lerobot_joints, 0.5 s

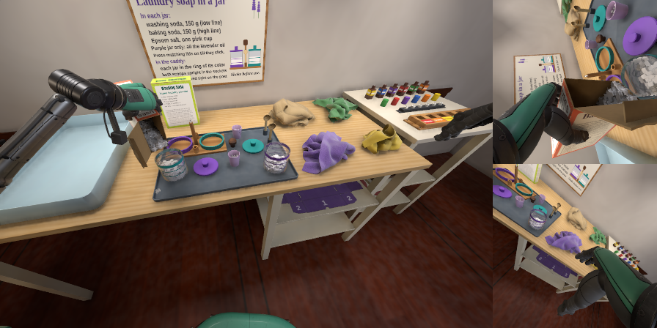R joints 4 67 41 122 84 -96 6, 395 -393 292, 0 1 -100, 97 25 0, 96, tips 15 -12 123, 21 106 124, 4 106 125, -13 107 122, -28 104 102. L joints 47 56 -25 103 45 -61 -38, 632 357 230, 56 51 -65, -66 75 1, 55, tips 15 -5 124, 22 -75 126, 5 -75 125, -12 -75 122, -28 -88 110. Torso joints 242. Base. Head 3 37. Camera 142 5 497, 71 4 -70, 5 -100 -1
{"right_j1.pos": 3.8, "right_j2.pos": 67.4, "right_j3.pos": 41.4, "right_j4.pos": 122.0, "right_j5.pos": 83.7, "right_j6.pos": -96.0, "right_j7.pos": 5.7, "right_grip.pos": 100, "right_thumb_x.pos": 15.0, "right_thumb_y.pos": -11.9, "right_thumb_z.pos": 122.8, "right_index_x.pos": 21.1, "right_index_y.pos": 105.7, "right_index_z.pos": 124.2, "right_middle_x.pos": 4.0, "right_middle_y.pos": 106.4, "right_middle_z.pos": 125.3, "right_ring_x.pos": -12.5, "right_ring_y.pos": 106.7, "right_ring_z.pos": 121.6, "right_little_x.pos": -28.1, "right_little_y.pos": 104.4, "right_little_z.pos": 102.2, "left_j1.pos": 47.5, "left_j2.pos": 56.2, "left_j3.pos": -24.6, "left_j4.pos": 103.5, "left_j5.pos": 44.5, "left_j6.pos": -60.9, "left_j7.pos": -37.8, "left_grip.pos": 57, "left_thumb_x.pos": 15.4, "left_thumb_y.pos": -5.3, "left_thumb_z.pos": 124.3, "left_index_x.pos": 21.7, "left_index_y.pos": -74.8, "left_index_z.pos": 125.6, "left_middle_x.pos": 5.3, "left_middle_y.pos": -74.8, "left_middle_z.pos": 125.4, "left_ring_x.pos": -11.9, "left_ring_y.pos": -74.9, "left_ring_z.pos": 121.5, "left_little_x.pos": -27.6, "left_little_y.pos": -87.9, "left_little_z.pos": 109.6, "t1.pos": 241.7, "forward.pos": 0.0, "left.pos": 0.0, "turn_left.pos": 0.0, "pan.pos": 2.9, "tilt.pos": 36.9}

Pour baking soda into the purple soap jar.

{"right_j1.pos": 3.8, "right_j2.pos": 67.5, "right_j3.pos": 41.3, "right_j4.pos": 121.9, "right_j5.pos": 83.7, "right_j6.pos": -95.9, "right_j7.pos": 5.8, "right_grip.pos": 100, "right_thumb_x.pos": 15.2, "right_thumb_y.pos": -12.6, "right_thumb_z.pos": 122.7, "right_index_x.pos": 21.1, "right_index_y.pos": 105.6, "right_index_z.pos": 124.2, "right_middle_x.pos": 3.9, "right_middle_y.pos": 106.3, "right_middle_z.pos": 125.3, "right_ring_x.pos": -12.6, "right_ring_y.pos": 106.7, "right_ring_z.pos": 121.6, "right_little_x.pos": -28.2, "right_little_y.pos": 104.3, "right_little_z.pos": 102.2, "left_j1.pos": 46.3, "left_j2.pos": 56.8, "left_j3.pos": -24.4, "left_j4.pos": 106.5, "left_j5.pos": 43.1, "left_j6.pos": -61.8, "left_j7.pos": -35.5, "left_grip.pos": 41, "left_thumb_x.pos": 12.5, "left_thumb_y.pos": -36.4, "left_thumb_z.pos": 120.2, "left_index_x.pos": 21.2, "left_index_y.pos": -57.2, "left_index_z.pos": 122.2, "left_middle_x.pos": 5.2, "left_middle_y.pos": -64.6, "left_middle_z.pos": 121.8, "left_ring_x.pos": -12.3, "left_ring_y.pos": -71.1, "left_ring_z.pos": 120.9, "left_little_x.pos": -27.9, "left_little_y.pos": -89.1, "left_little_z.pos": 108.7, "t1.pos": 241.8, "forward.pos": 0.0, "left.pos": 0.1, "turn_left.pos": 0.0, "pan.pos": 2.8, "tilt.pos": 36.9}
